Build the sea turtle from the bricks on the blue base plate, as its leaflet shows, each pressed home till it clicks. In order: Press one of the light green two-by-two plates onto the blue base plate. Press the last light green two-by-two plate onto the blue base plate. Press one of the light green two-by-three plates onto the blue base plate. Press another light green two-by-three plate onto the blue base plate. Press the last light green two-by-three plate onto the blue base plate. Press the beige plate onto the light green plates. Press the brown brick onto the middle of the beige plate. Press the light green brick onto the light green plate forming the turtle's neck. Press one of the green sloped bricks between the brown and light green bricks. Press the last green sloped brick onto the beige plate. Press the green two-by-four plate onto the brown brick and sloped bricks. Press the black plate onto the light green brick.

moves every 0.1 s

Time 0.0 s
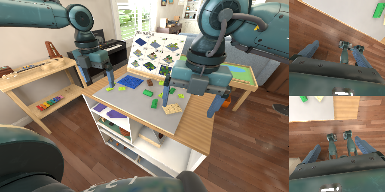C540 R529557302501600500594499465110e597521275 L453562344499600501594501465110e397500295 E520540

hold
B501501496
B502503487
B504505474
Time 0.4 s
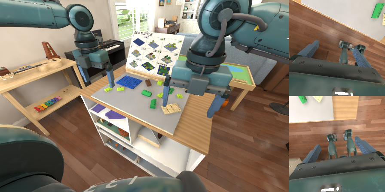C540 R530557302501600500594499465110e596521276 L453562344499600501594501465110e396500294 E520540

B507508461
B509510449
B511512440
B512513432
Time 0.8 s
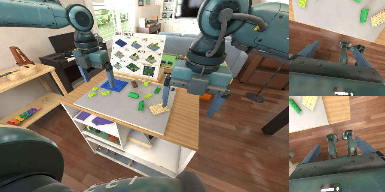C540 R530557302501600500594500465110e596521277 L453562344499600501594501465110e396500292 E520540

B513514426
B514514423
B514515422
B514515424
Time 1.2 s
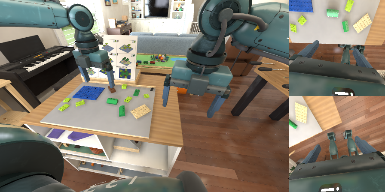C540 R529557302500600500594500465110e596521277 L453562344499600500594501465110e395500291 E520540

B513514427
B512512434
B510511444
B508509454
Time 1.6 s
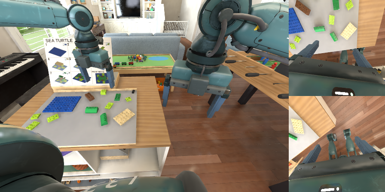C540 R529557302500600500594500465110e596521276 L453562344499600500594501465110e396500293 E520540

B506507465
B504504478
B502502490
hold
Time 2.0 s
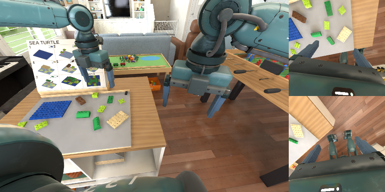C540 R529557302500600500594500465110e597521275 L453562344499600500594501465110e397500295 E520540

hold
hold
hold
E502500
E519500
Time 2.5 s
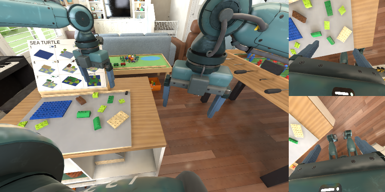C540 R530557302501600500594499465110e597521275 L454562345499600501594501465110e397500296 E520540

E549501
E581501
E602501
E603501
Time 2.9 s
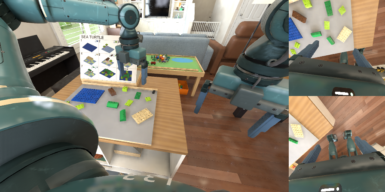C540 R552557288501600500577499437110e607521241 L494562353499600501577501437110e425500325 E539540

E582501
hold
hold
hold
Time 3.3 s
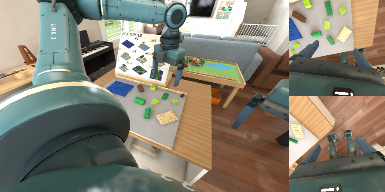C540 R564557275501600500561499421110e607521217 L522562351500600501561501421110e448499339 E552540

hold
hold
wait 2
L504507503500498500460
L510515507499495500460
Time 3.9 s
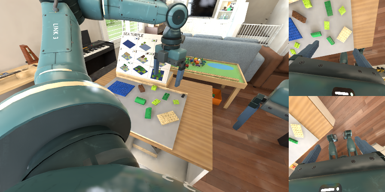C540 R564557275501600500561499421110e607521216 L523563351500600501562501421110e449499340 E552540

L516525512499488500460
L521532516500481499460
L525539519500476500460
L528544521500473500460
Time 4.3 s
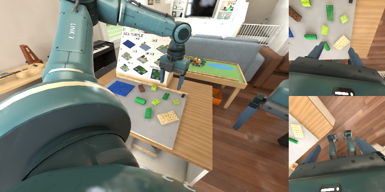C540 R564557275501600500561499421110e607521216 L531576358500600500579500439074e461500342 E552540

L529546523500472500460
L529546523500471499464
L526543520500471499500
L521539516500473500500
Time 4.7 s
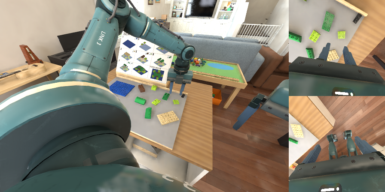C540 R564557275501600500561499421110e607521216 L543596367499600499597500476038e479507345 E552540

L514532510501478500500e521520505
L508524506501483499500e510518506
L503513503500490499500e502511504
hold
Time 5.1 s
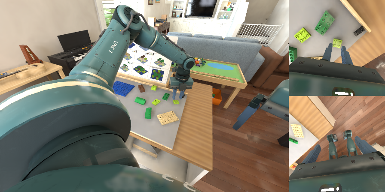C540 R564557275501600500561499421110e607521216 L546606370500600500600500501029e485514347 E552540

hold
hold
hold
L500508500500501500500
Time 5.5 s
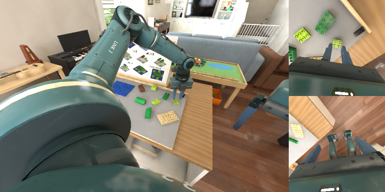C540 R564557275501600500561500421110e607521216 L547606370500600500600500501029e485514347 E552540

L501516500500502500500
L501517500500502500500
L501512500
L500506500
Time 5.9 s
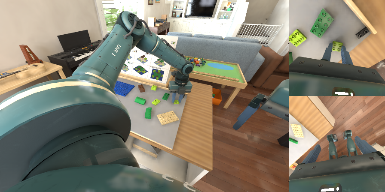C540 R564557275501600500561500421110e607521216 L547612370500600500600500499029e487517348 E552540

hold
L500502501
hold
L500502500500500500489
hold
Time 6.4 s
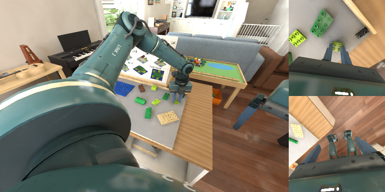C540 R564557275501600500561500421110e607521216 L547612370500600500600500499025e487517348 E552540

L499502500
hold
L499500500
L498491501500501500490
L494481503500502500500
L481478510500503500500
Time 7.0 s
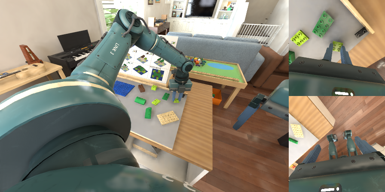C540 R564557275500600500561500421110e607521216 L546609370500600500600500498025e485515348 E552540

L465482517500504500500
L452490524500505500500
L446497528500506500500
L444500529500507500500
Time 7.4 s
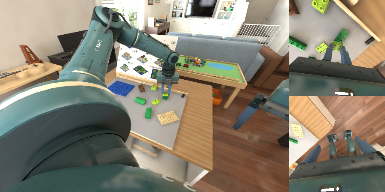C540 R564557275500600500561500421110e607521216 L527604380500600500600500491025e467514350 E552540

L444501529500507500500
L444500529500508500500
L444500530501508500500
L444500530501508500500
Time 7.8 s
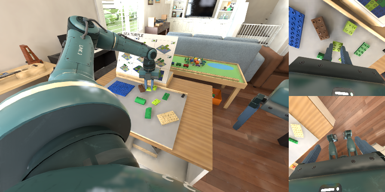C540 R564557275500600500561500421110e607521216 L503604392501600500598499480025e448520349 E552540

L444500529500508501500
L443500529500508501500
L444500530501508500500
L444501530501508500500
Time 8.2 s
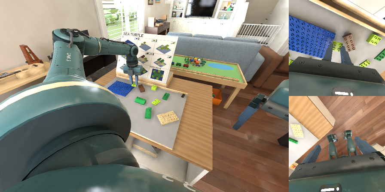C540 R564557275500600500561500421110e607521216 L479604404501600500595499468025e436528346 E552540

L445501530501507501500
L448501528501506501500
L453501525501506500500
L465505519501505500500
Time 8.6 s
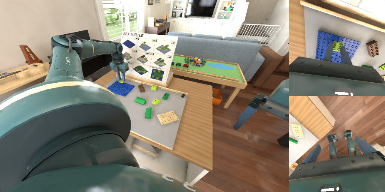C540 R564557275500600500561500421110e607521216 L456604416501600500591499459025e435531346 E552540

L478509513501504501500
L491507507
hold
hold
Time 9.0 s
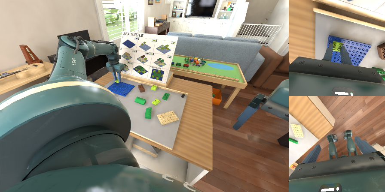C540 R564557275501600500561500421110e607521216 L450607419500600500590500456025e437532347 E552540

hold
L498501497
L496503494500501500500
L496505495
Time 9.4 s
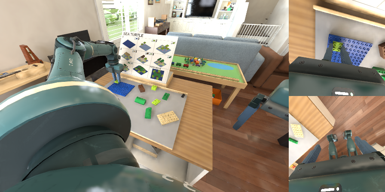C540 R564557275501600500561500421110e607521216 L449607417500600500590500455025e435533346 E552540

L499506498
L500507500499500500500
L500506501
hold
